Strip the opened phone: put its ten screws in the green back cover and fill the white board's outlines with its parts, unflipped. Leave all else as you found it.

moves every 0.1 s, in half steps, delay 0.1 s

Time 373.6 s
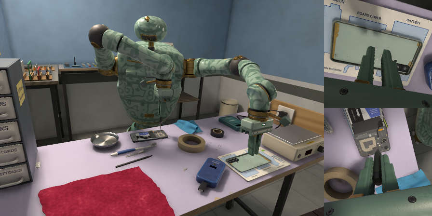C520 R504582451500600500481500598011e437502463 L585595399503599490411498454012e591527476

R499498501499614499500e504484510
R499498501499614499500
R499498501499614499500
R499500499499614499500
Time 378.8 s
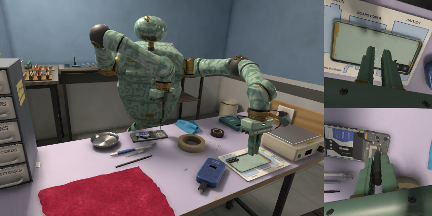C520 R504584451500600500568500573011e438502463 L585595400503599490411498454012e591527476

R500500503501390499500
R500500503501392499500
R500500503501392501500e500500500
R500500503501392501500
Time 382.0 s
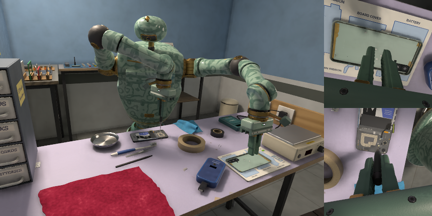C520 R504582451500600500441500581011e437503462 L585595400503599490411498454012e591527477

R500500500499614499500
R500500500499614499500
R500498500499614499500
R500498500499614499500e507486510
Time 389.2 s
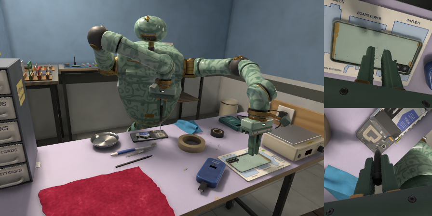C520 R504582451500600500405500530011e436504462 L585595400503599490411498454012e591527477

R500498500499610499500e504488507
R500498500499610499500
R501498501499610499500
R500500500499610499500
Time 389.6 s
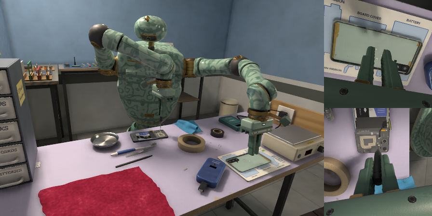C520 R504582451500600500458500591011e437502463 L585595400503599490411498454012e591527477

R500500500499612499500
R500498500499612499500
R500498500499610499500
R499498501499610499500e507486510
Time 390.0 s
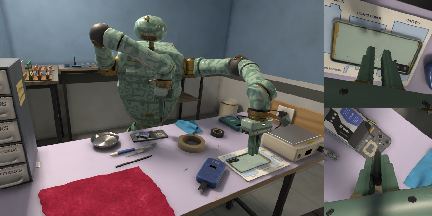C520 R504582451500600500540500592011e438501463 L585595400503599490411498454012e591527476

R499500501499610499500
R499498501499610499500
R497498500500610500500
R497498500500610500500
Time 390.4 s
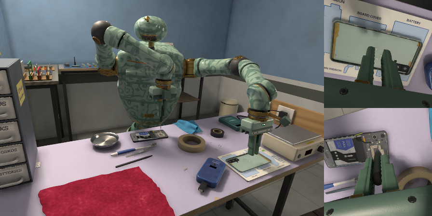C520 R504582451500600500595500532011e439498465 L585595400503599490411498454012e591527476

R499498501499612499500
R499500501499610499500e511482515
R499500501499610499500
R499498501499610499500
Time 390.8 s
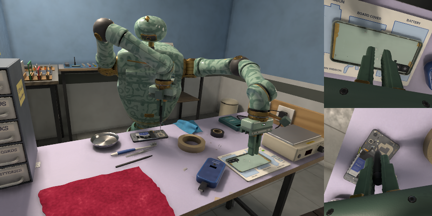C520 R504582451500600500587500451011e440496468 L585595399503599490411498454012e591527477

R498498504500608500500
R500498503500578500500e505496506
R499498501500532500500
hold
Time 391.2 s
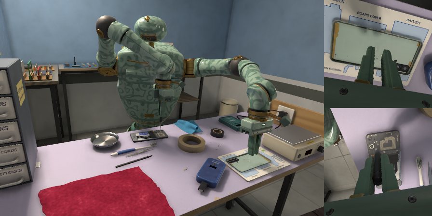C520 R504582451500600500539500408011e443493470 L585595400503599490411498454012e591527476

R500498500500500500500
hold
hold
R499502501
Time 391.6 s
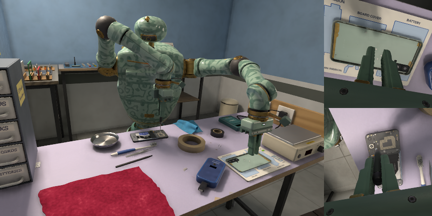C520 R504582451500600500538500408011e442493470 L585595400503599490411498454012e592527477

R499508501
R499510501
R499508501
R500504503
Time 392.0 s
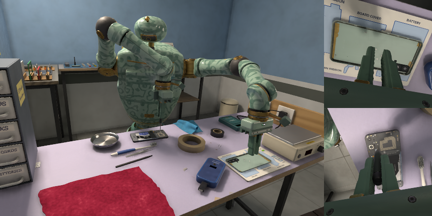C520 R503584451500600500538500408011e443494469 L585595399503599490411498454012e592527477

hold
hold
R499502501500484500500
R499502501500464500500
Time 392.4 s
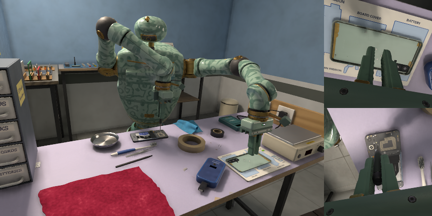C520 R503584451500600500540500408011e443494469 L585595400503599490411498454012e592527476

R500502500500444500500
R500502500501428501500
R500502500501412501500
R500502500501402501500
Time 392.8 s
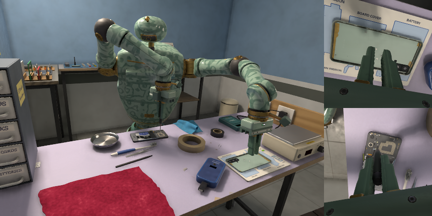C520 R503584451500600500577500436011e441496468 L585595400503599490411498454012e592527477

R501502501500398500500
R501502501500396500500
R501500501501396501500
R501500501501396501500
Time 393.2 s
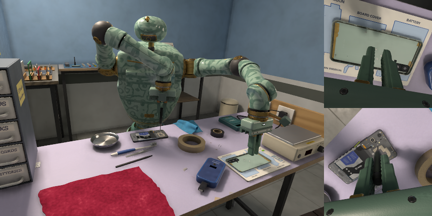C520 R504584451500600500600500507011e440499465 L585595400503599490411498454012e592527476

R501500501503398500500
R501500501501398499500
R501500501501396499500
R501500501500398500500e497504497
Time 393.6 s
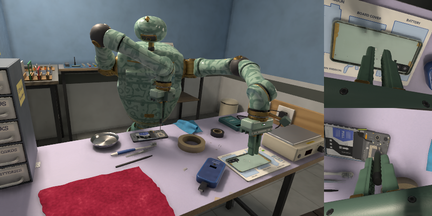C520 R504584451500600500566500575011e438501463 L585595400503599490411498454012e592527476

R501500501500398500500
R500500503501398501500
R500500503501398501500
R500500503501398501500
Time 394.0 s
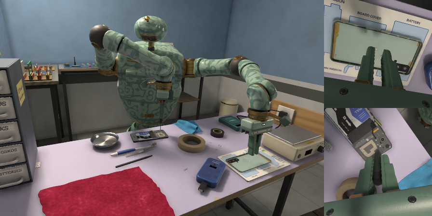C520 R504584451500600500495500600011e438503463 L585595400503599490411498454012e591527477

R500500503501398501500
R499500501503398500500
R499500501503398500500
R499500501500398500500
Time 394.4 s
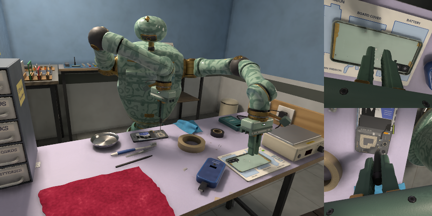C520 R504584451500600500427500568011e437504461 L585595400503599490411498454012e591527476

R499500501500398500500
R499498501501398501500
R499498501501398501500e500500500
R499498501501398501500
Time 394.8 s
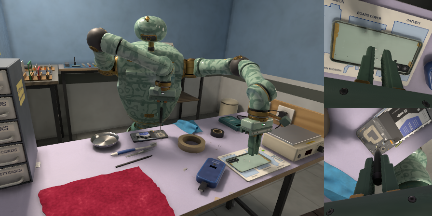C520 R503584451500600500400500497011e436506461 L585595399503599490411498454012e591527476

R499498501501400501500
R497500500500406500500
R499500499500440500500
hold
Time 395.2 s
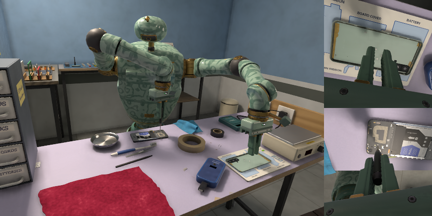C520 R503584451500600500426500433011e435506460 L585595400503599490411498454012e591527477

R500498503
hold
hold
hold
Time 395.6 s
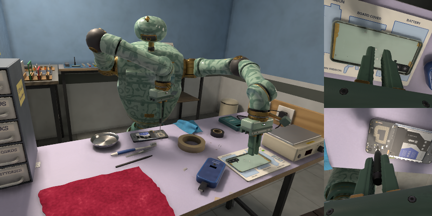C520 R503584451500600500428500430011e435506460 L585595400503599490411498454012e591527477

hold
R500496500
hold
R501496501
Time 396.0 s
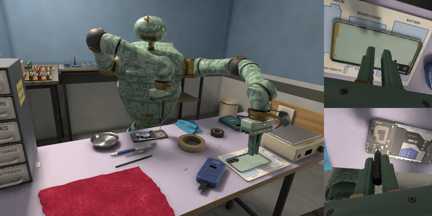C520 R503584451500600500428500430011e435506460 L585595400503599490411498454012e591527477

hold
R499496501
R499496501
R500496503
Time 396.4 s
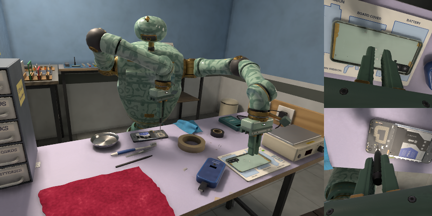C520 R503583451500600500428500430011e435506460 L585595400503599490411498454012e591527476

R501494501
R500492500
R499490501
R499490501
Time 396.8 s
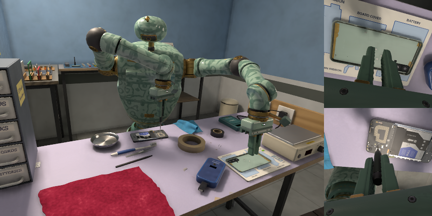C520 R503582451500600500428500430011e435505461 L585595400503599490411498454012e591527476

R499488501
R500488500
R501488501
R500490503
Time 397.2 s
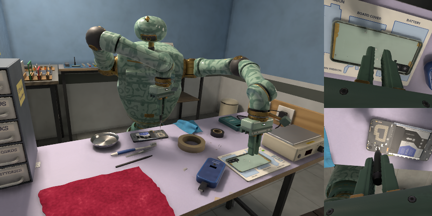C520 R503580451500600500428500430011e435504461 L585595400503599490411498454012e591527476

R499492501
R499494501
hold
hold
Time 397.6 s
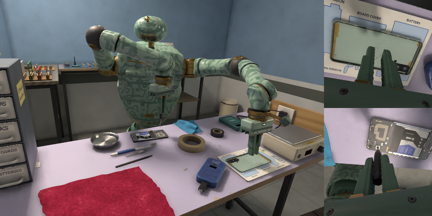C520 R503578451500600500428500430011e434504462 L585595400503599490411498454012e591527476

hold
R497512500500492500500
R494524500500486500500
R494518500
hold
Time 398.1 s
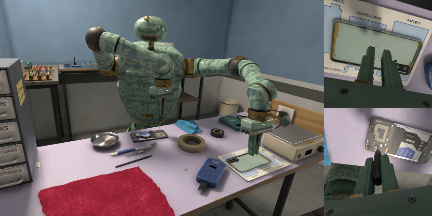C520 R502582451500600500433500426011e434505461 L585595399503599490411498454012e591527477

hold
hold
R500502500
R501506501499498501500
R500506503
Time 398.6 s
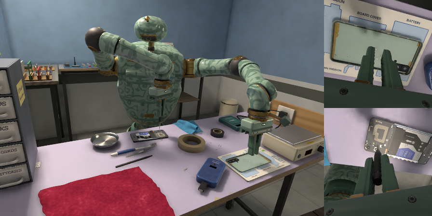C520 R502582451500600500433500426011e434505460 L585595400503599490411498454012e591527477

R500504503
R501502501
R503502503
hold
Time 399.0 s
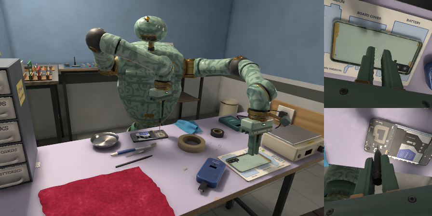C520 R502583451500600500433500425011e435506460 L585595400503599490411498454012e591527477

hold
hold
hold
R501496501
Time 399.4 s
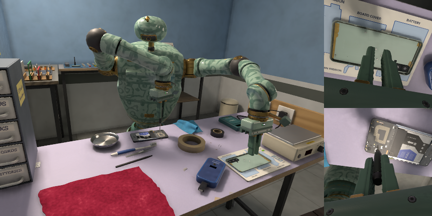C520 R503584451500600500433499425011e435506460 L585595400503599490411498454012e591527476

hold
R500496503
R499496501
R499492501
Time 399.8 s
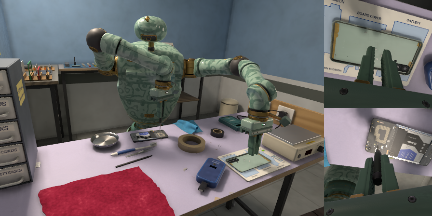C520 R503583451499600500433499425011e435506460 L585595400503599490411498454012e591527476

R500490500
R501490501
R500488503
R499486501
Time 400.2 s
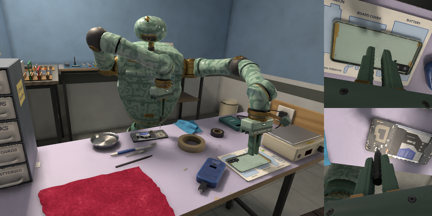C520 R503581451500600500433499425011e435505461 L585595400503599490411498454012e591527476

R499486501
R500488500
R500490500
hold
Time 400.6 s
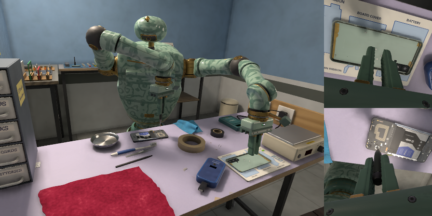C520 R503579451500600500433500425011e435504461 L585595400503599490411498454012e591527476

R499496501
hold
hold
R497512500
R496524498
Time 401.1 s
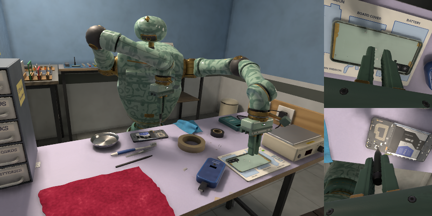C520 R503578451500600500433500425011e434503462 L585595400503599490411498454012e591527476

R497518500
hold
hold
R500502503
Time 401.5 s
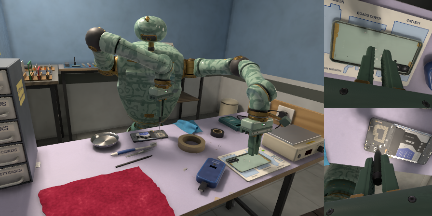C520 R502582451499600500433499425011e434505461 L585595399503599490411498454012e591527476

R500506500
R500506500
R501504501
R501502504
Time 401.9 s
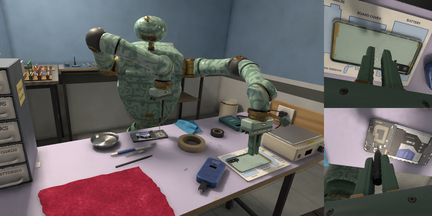C520 R502583451500600500433500425011e435506460 L585595399503599490411498454012e591527476

hold
R503500503
hold
hold
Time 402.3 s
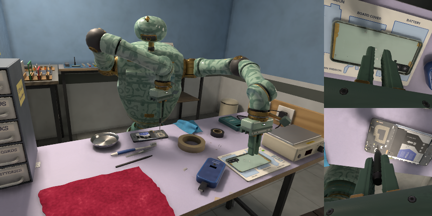C520 R503584451500600500433499425011e435506460 L585595400503599490411498454012e591527476

hold
hold
R499496501
hold
R501494501
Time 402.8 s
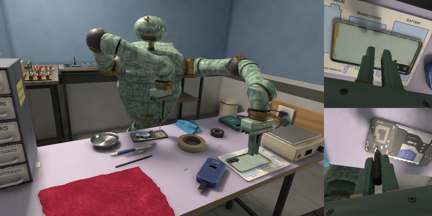C520 R503583451500600500433499425011e435506460 L585595400503599490411498454012e591527476

R501492501
R499490501
R499490501
R500488503
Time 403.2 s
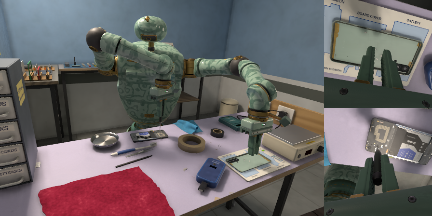C520 R503582451500600500433499425011e435505461 L585595400503599490411498454012e591527476

R501486501
R500486500
R499488501
R499490501
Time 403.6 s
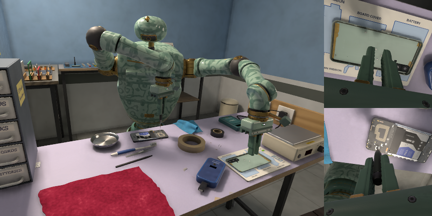C520 R503579451500600500433500425011e435504461 L585595400503599490411498454012e591527476

hold
R500496500
hold
hold
R497512500
